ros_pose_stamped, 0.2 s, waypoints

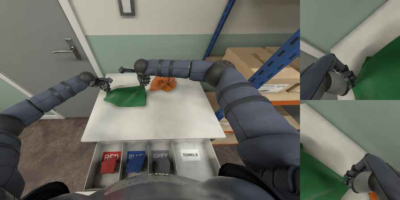R 627 4 884, -5 0 -100, 100 -7 -5, 0, tips 15 42 124, 22 52 126, 3 50 126, -13 47 122, -28 49 109. L 644 247 834, 1 0 -100, -100 8 -1, 0, tips 15 -38 124, 21 -50 126, 4 -50 125, -13 -47 121, -28 -49 110. Base. Head -5 52. Camera 126 -6 1356, 61 -5 -79, -9 -100 0
right_pose: {position: {x: 0.6266, y: 0.0044, z: 0.8842}, orientation: {x: -0.733, y: -0.680, z: 0.019, w: 0.020}}
right_gripper: {position: 0.0000}
right_thumb: {thumb_x: 0.0147, thumb_y: 0.0418, thumb_z: 0.1244}
right_index: {index_x: 0.0225, index_y: 0.0524, index_z: 0.1263}
right_middle: {middle_x: 0.0029, middle_y: 0.0501, middle_z: 0.1261}
right_ring: {ring_x: -0.0127, ring_y: 0.0470, ring_z: 0.1219}
right_little: {little_x: -0.0277, little_y: 0.0491, little_z: 0.1095}
left_pose: {position: {x: 0.6441, y: 0.2467, z: 0.8344}, orientation: {x: -0.677, y: 0.736, z: -0.004, w: 0.002}}
left_gripper: {position: 0.0000}
left_thumb: {thumb_x: 0.0148, thumb_y: -0.0381, thumb_z: 0.1241}
left_index: {index_x: 0.0212, index_y: -0.0502, index_z: 0.1256}
left_middle: {middle_x: 0.0042, middle_y: -0.0498, middle_z: 0.1246}
left_ring: {ring_x: -0.0128, ring_y: -0.0473, ring_z: 0.1215}
left_little: {little_x: -0.0276, little_y: -0.0488, little_z: 0.1095}
base: {forward: 0.0000, left: 0.0000, turn_left: 0.000}
head: {pan: -0.088, tilt: 0.907}

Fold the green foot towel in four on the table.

right_pose: {position: {x: 0.6270, y: 0.0039, z: 0.8915}, orientation: {x: -0.733, y: -0.680, z: 0.016, w: 0.017}}
right_thumb: {thumb_x: 0.0197, thumb_y: 0.0785, thumb_z: 0.1043}
right_index: {index_x: 0.0188, index_y: 0.0296, index_z: 0.1153}
right_middle: {middle_x: 0.0049, middle_y: 0.0382, middle_z: 0.1198}
right_ring: {ring_x: -0.0126, ring_y: 0.0475, ring_z: 0.1216}
right_little: {little_x: -0.0276, little_y: 0.0490, little_z: 0.1095}
left_pose: {position: {x: 0.6449, y: 0.2479, z: 0.8544}, orientation: {x: -0.677, y: 0.736, z: -0.003, w: 0.000}}
left_thumb: {thumb_x: 0.0198, thumb_y: -0.0740, thumb_z: 0.1050}
left_index: {index_x: 0.0185, index_y: -0.0276, index_z: 0.1141}
left_middle: {middle_x: 0.0050, middle_y: -0.0413, middle_z: 0.1197}
left_ring: {ring_x: -0.0128, ring_y: -0.0472, ring_z: 0.1215}
left_little: {little_x: -0.0276, little_y: -0.0496, little_z: 0.1095}
head: {pan: -0.086, tilt: 0.907}
